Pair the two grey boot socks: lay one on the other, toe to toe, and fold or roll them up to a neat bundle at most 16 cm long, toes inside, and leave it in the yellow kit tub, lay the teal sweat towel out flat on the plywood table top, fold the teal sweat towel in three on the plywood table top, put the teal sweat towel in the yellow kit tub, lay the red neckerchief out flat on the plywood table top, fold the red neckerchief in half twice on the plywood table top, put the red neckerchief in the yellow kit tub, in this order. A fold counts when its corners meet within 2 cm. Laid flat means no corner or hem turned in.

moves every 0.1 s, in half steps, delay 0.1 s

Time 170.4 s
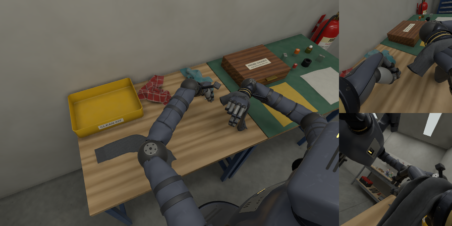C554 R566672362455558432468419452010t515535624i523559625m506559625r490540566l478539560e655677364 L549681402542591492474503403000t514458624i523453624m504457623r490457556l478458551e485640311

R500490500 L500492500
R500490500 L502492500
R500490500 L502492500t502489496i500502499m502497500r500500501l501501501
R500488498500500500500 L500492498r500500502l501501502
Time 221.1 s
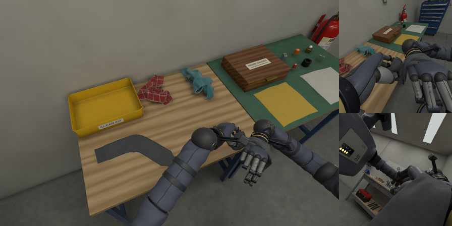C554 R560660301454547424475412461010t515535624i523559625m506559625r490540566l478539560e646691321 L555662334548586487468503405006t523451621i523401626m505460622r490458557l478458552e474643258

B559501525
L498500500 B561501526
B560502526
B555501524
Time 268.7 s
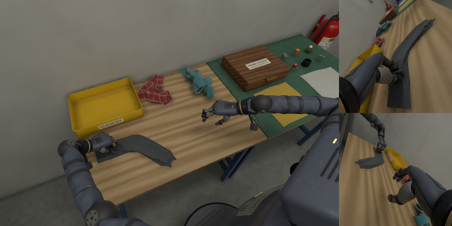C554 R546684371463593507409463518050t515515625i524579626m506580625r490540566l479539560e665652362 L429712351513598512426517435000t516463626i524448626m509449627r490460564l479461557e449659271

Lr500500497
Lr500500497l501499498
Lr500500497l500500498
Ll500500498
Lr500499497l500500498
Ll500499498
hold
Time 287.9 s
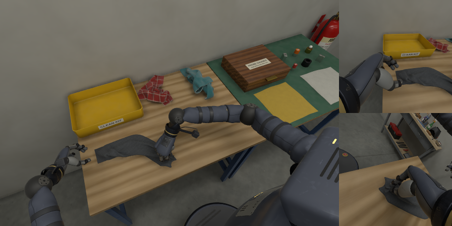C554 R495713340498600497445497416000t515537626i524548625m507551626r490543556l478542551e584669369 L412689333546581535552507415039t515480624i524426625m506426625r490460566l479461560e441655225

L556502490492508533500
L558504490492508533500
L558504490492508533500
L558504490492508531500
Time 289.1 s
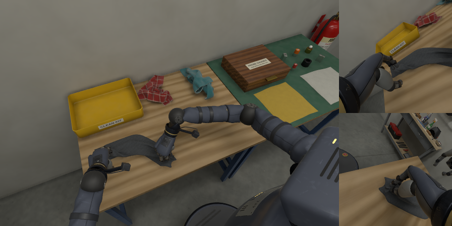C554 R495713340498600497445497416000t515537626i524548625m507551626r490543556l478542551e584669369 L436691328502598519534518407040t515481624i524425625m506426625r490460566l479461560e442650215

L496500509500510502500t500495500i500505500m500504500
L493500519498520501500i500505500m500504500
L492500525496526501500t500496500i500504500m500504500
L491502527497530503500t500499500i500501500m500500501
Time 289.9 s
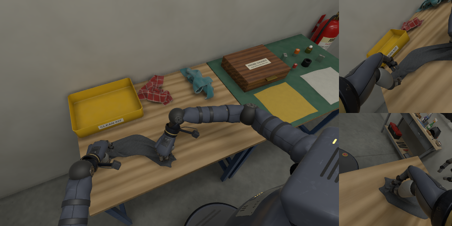C554 R495713340498600498445497416000t515537626i524548625m507551626r490543556l478542551e584669369 L433693336505599514500514401025t515473624i524433625m506432625r490460566l479461559e440653228

L491510527497532505500t500495499i500502500m500502500r500500499l500500499
L491514527497532505500t500502501i500499501m500500501r500500501l500500501
L491514527497534503500
L492516525497534503500m500499500
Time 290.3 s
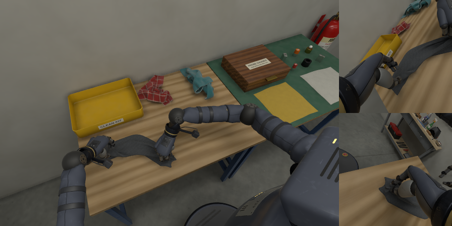C554 R495713340498600498445497416000t515537626i524548625m507551626r490543556l478542551e584669369 L431696342505599511475512404023t515471624i524434625m506433625r490460566l478461559e440656240

L492518523497532505500t500502500
L493520521497532505500
L493518519497530503500
L496512516500522502500
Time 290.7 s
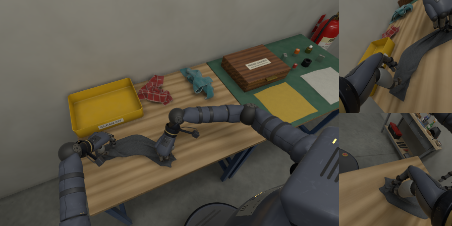C554 R495713340498600498445497416000t515537626i524548625m507551626r490543556l478542551e584669369 L429700347504600507452508412026t515474624i524433626m506433625r490460566l478461560e442658252

L499508510500514502500
hold
L500500500
hold
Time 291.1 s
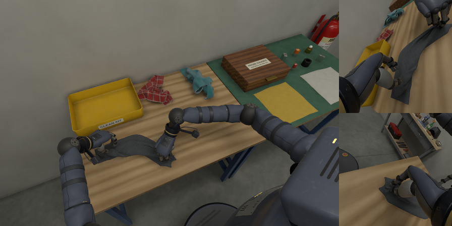C554 R495713340498600497445497416000t515537626i524548625m507551626r490543556l478542551e584669369 L429701348504600506445508417026t515474624i524433626m506433625r490460566l478461560e443658256

hold
L500510500
L500522500
L500538500
L500548500
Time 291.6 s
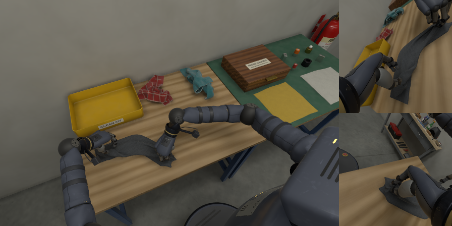C554 R495713340498600497445497416000t515537626i524548625m507551626r490543556l478542551e584669369 L429704348504600506445508417026t515474624i524433626m506433625r490460566l478461560e444660256

L500544500
L500530500
L500514500
Lt500496500i500505500m500504500
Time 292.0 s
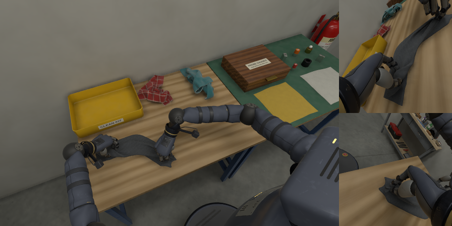C554 R495713340498600497445497416000t515537626i524548625m507551626r490543556l478542551e584669369 L429712349504600506445508417026t515474624i524433626m506433625r490460566l478461560e445663257

L501500502t500495500i500506500
L503500505t500495500i500506500m500505500
L505500505t500496500i500506500m500505500
L505500505t500496500i500506500m500505500
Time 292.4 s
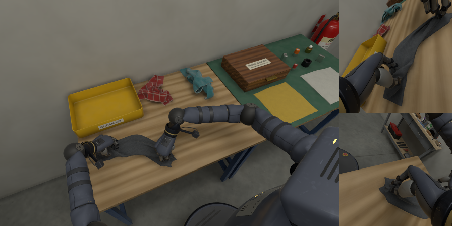C554 R495713340498600497445497416000t515537626i524548625m507551626r490543556l478542551e584669369 L429712349504600506445508417016t515469624i524439626m506438625r490460566l478461560e445663257

L505500505t500496500i500506500m500505500
L503500505t500495500i500507500m500505500
L503500505t500495500i500507499m500505500
L505500505t500495500i500508498m500505500
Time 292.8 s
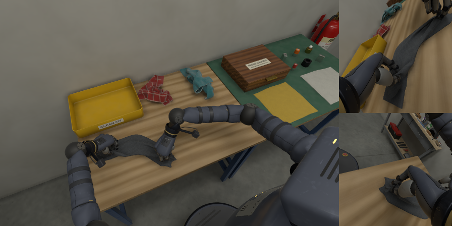C554 R495713340498600497445497416000t515537626i524548625m507551626r490543556l478542551e584669369 L430712350504600506445508417004t515464625i524447626m506444625r490460566l478461560e445663258

L505500505t500494500m500505500
Lt500493500m500505500
Lm500506500
L500500500t500492498i498503499m500503499
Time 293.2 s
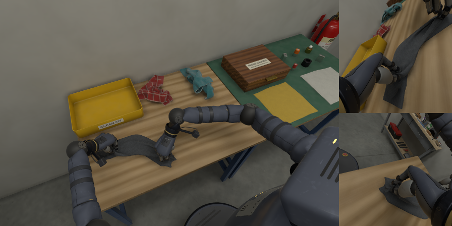C554 R495713340498600497445497416000t515537626i524548625m507551626r490543556l478542551e584669369 L431713351504600506445507417000t515463626i525450626m506448626r490460566l478461560e446663259

Lt501486495i497507497m499505496r500500498l501500498
Lt502480493i496510496m499508495r500500497l501500497
Lt502479492r500500497
Lt502480493r500500497l501500497
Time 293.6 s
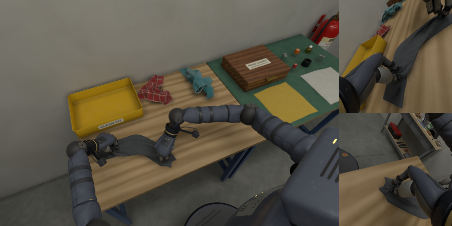C554 R495713340498600497445497416000t515537626i524548625m507551626r490543556l478542551e584669369 L431713351504600506445508417000t515462626i525450626m506449626r490460564l479461558e446663259

Lr500500497
Lr500500497l500500498
Lr500500497l500500498
Ll500500498
Lr500499497l500499498
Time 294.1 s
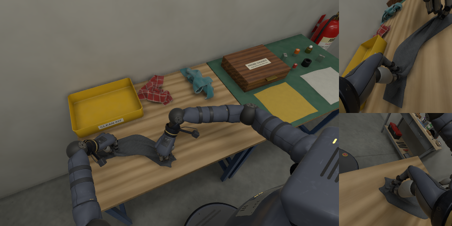C554 R495713340498600497445497416000t515537626i524548625m507551626r490543556l478542551e584669369 L431713351504600506445508417000t515462626i525450626m507449626r490460559l479461553e446663259

Ll500499498
hold
L501494502500496500500r499499499l500499499e495490497
L501484504500490500500
L498470508500482500500r500499499l500499499
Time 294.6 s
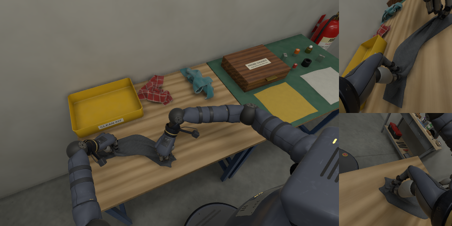C554 R495713340498600497445497416000t515537626i524548625m507551626r490543556l478542551e584669369 L431712351504600506447507416000t515462626i525450626m507449626r490459557l478459552e445661258

L499460512500474500500r500499499
L500456516500468500500r500498499
L501460519502464500500
L500470523502464500500
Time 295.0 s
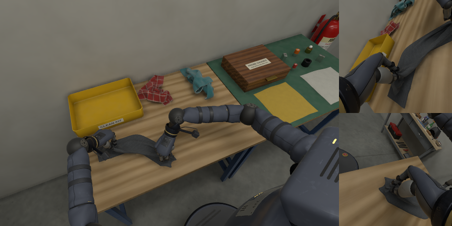C554 R495713340498600497445497416000t515537626i524548625m507551626r490543556l478542551e584669369 L431704354503600507465507407000t515461626i525450626m507449626r490457556l478458551e443658255

L500478525502464500500
L500482525502464500500
L502484525504464499500
L502484525504464499500
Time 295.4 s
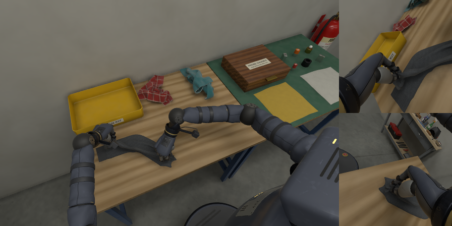C554 R495713340498600497445497416000t515537626i524548625m507551626r490543556l478542551e584669369 L430699360500600509491509401000t514461626i525450626m507449626r490457556l478458551e442656254

L500488523502464500500
L499494520502462500500e499488510
L496502517502462500500
L494504515502464500500
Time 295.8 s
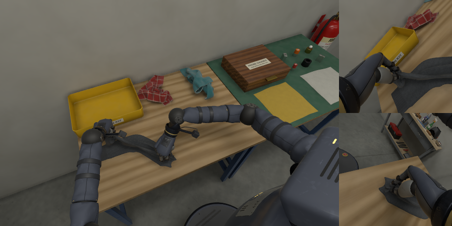C554 R495713340498600497445497416000t515537626i524548625m507551626r490543556l478542551e584669369 L430697364498599510518511402000t514461626i525450626m507449626r490457556l478458551e442654256

L495506511500468500500
L496506509500474500500
L498506508500482500500
L499504504500490500500
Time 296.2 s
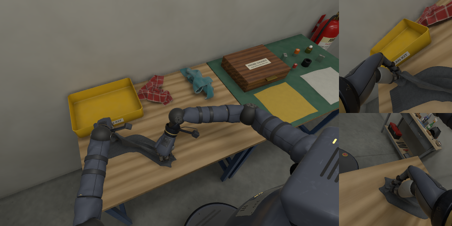C554 R495713340498600497445497416000t515537626i524548625m507551626r490543556l478542551e584669369 L429698367496599510538511408000t514461626i525450626m507449626r490457556l478458551e443655259

hold
hold
hold
hold
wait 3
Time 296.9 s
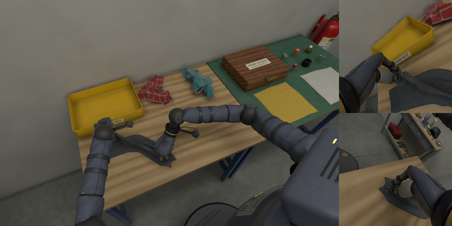C554 R495713340498600497445497416000t515537626i524548625m507551626r490543556l478542551e584669369 L429699367495599510541511409000t514461626i525450626m507449626r490457556l478458551e443655259

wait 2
L498504493502500500500
L495512486505500503500
L490522475511500505500
L489528464517500506500
L487530455520500509500
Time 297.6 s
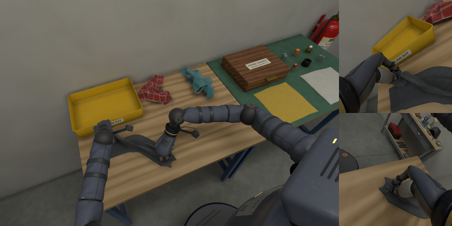C554 R495713340498600497445497416000t515537626i524548625m507551626r490543556l478542551e584669369 L427702364493599516540517410000t514461626i525450626m507449626r490457556l478458551e442658251

L487530453524500510500
L489528454524500510500
L493528453524500510500
L495526455524500510500
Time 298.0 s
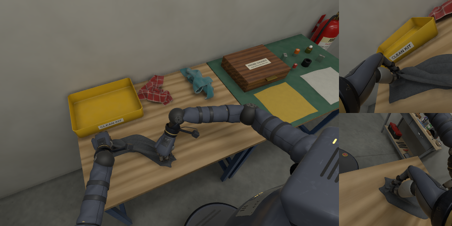C554 R495713340498600497445497416000t515537626i524548625m507551626r490543556l478542551e584669369 L425708354485594532538535415000t514461626i525450626m507449626r490457556l478458551e443664236

L496524460520500509500
L497518470515500506500
L499512481509500504500
L500506492505500503500
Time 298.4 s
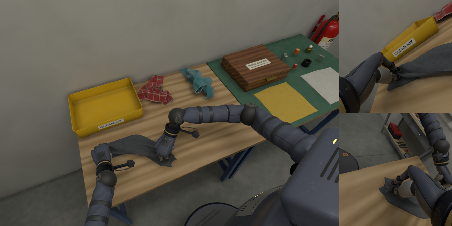C554 R495713340498600497445497416000t515537626i524548625m507551626r490543556l478542551e584669369 L424712347480587544536549420000t514461626i525450626m507449626r490457556l478458551e445669227

hold
hold
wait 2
L500498498t502488495i498503498m499502497r500501502l500501501
Lt501503498i500491501m500491499r500502505l501502506
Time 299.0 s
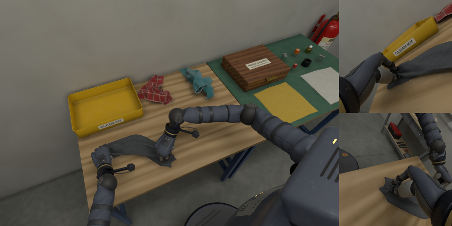C554 R495713340498600497445497416000t515537626i524548625m507551626r490543556l478542551e584669369 L424713347479586546535550421000t514461626i525450626m507449626r490457556l478459551e446670226

L500496498t501513499i499488499m500486499r500504507l501502505
Lt501515500i499485500m500484500r500502507l500501503
L500496500i499487499m500490500l500500502
Lt500504500i500493500m500496500r500499503
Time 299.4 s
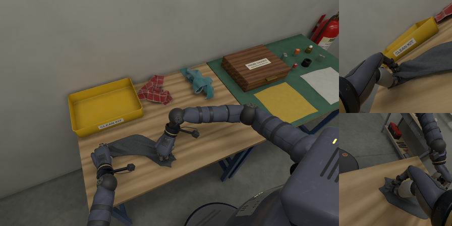C554 R495713340498600497445497416000t515537626i524548625m507551626r490543556l478542551e584669369 L424712346479586546535550421023t515473624i524436625m506433625r490460564l478461556e446669226

L500498498
L502498499r500500501l500500502
L502496499
hold
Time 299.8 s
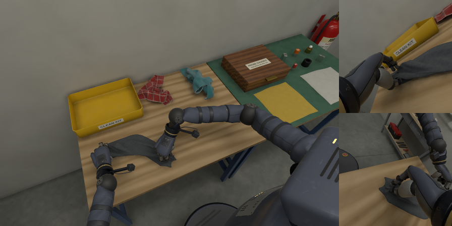C554 R495713340498600497445497416000t515537626i524548625m507551626r490543556l478542551e584669369 L424711346479586546535550421028t515475624i524431625m506431625r490460566l478461558e446669225

Ll501500501
L501492496e495488497
L504482493
L507468487500502500500
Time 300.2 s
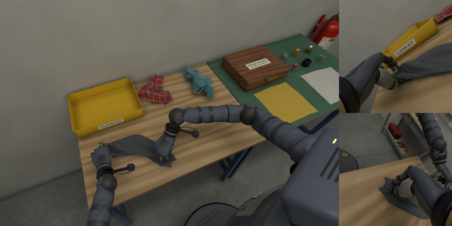C554 R495713340498600497445497416000t515537626i524548625m507551626r490543556l478542551e584669369 L424710345479586546535550421029t515475624i524431625m506431625r490460566l479461559e445667224

L513460483498504500500t500505500i500495500m500495500
L523458475494510499500t500506500i500494500m500494500
L535460468490518498500
L545466460488526497500
